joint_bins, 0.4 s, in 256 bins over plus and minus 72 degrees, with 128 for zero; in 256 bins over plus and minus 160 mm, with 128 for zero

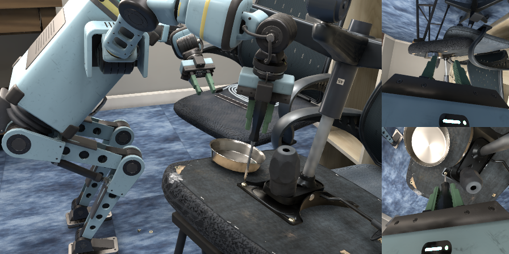R joints 39 130 -34 64 143 -87 78, 367 -722 816, -8 6 -99, 86 -49 -10, 26. L joints 120 6 -85 111 57 -41 25, 419 -227 706, 4 -87 -50, 100 5 0, 40. Torso joints 122. Camera -22 -1484 1227, 27 86 -44, 96 -29 1

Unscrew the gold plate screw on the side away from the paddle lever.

116 136 117 126 148 134 205 0 128 128 128 128 128 128 128 94 129
